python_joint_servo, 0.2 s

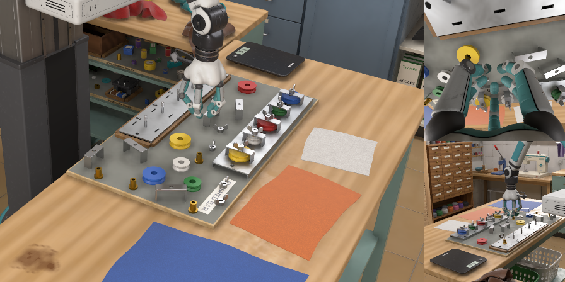R joints 6 37 111 0 32 -42, 548 -52 94, 0 0 -100, 81 58 0, 30, tips 0 -23 146, 21 -7 146, 13 19 146, -14 19 147, -22 -7 147. Torso joints 806. Camera 1429 -1388 997, -45 72 -53, 82 57 7
arm.servo_j([0.109, 0.650, 1.940, 0.003, 0.554, -0.732])
arm.gripper.move(0.030)
arm.move_thumb(0.000, -0.023, 0.146)
arm.move_index(0.021, -0.007, 0.146)
arm.move_middle(0.013, 0.019, 0.146)
arm.move_ring(-0.014, 0.019, 0.147)
arm.move_little(-0.022, -0.007, 0.147)
torso.move(0.806)

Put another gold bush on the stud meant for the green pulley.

arm.servo_j([0.189, 0.713, 1.817, 0.001, 0.608, -0.780])
arm.move_thumb(0.000, -0.022, 0.147)
arm.move_middle(0.013, 0.018, 0.146)
arm.move_ring(-0.013, 0.018, 0.146)
arm.move_little(-0.021, -0.007, 0.146)
